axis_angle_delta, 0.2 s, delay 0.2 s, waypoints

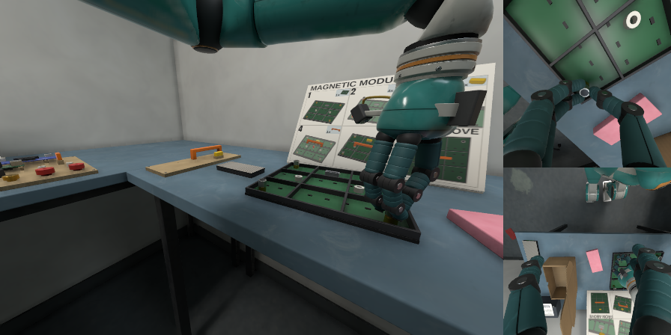R 290 -150 1085, 0 0 -100, 0 100 0, 126, tips 0 -75 146, 12 74 147, -12 74 147. L 444 -3 834, 0 0 -100, 78 -63 0, 4, tips 0 11 145, 12 -11 146, -12 -11 146. Base. Head 33 16. Camera 172 50 940, 81 52 -27, 54 -84 0

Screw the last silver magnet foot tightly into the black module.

right position: 0.1 0.0 0.0
left position: -0.1 -0.1 -0.1; rotation: 0.00 0.00 -1.00 29.1; gripper: 0.0; thumb: 0.0 -0.6 -0.3; index: 0.0 0.5 -0.2; middle: 0.0 0.7 -0.3
base: 0.0 0.0 0.0
head: -0.1 0.0
